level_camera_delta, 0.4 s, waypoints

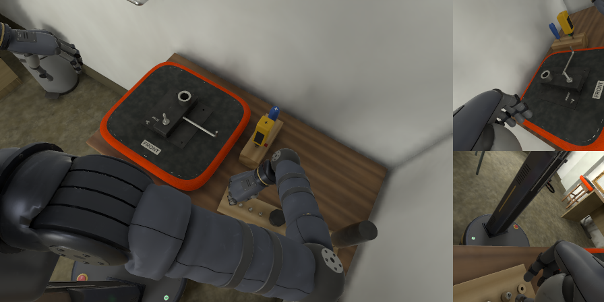R 94 828 223, -1 100 0, -95 -1 -33, 9, tips 15 30 124, 15 65 125, 6 43 74, -10 40 66, -22 39 60. L -402 602 505, 10 99 4, -92 10 -37, 61, tips 15 -9 125, 21 -85 126, 4 -85 125, -12 -86 122, -27 -88 109. Base. Camera 902, 5 90 43, 100 -6 0

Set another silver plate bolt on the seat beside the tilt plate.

R507504497500500500499t500501500i500499500m500500500r500500500l500500500 L500500500t500500500i500499500m500500500r500500500l500500500 B500500500
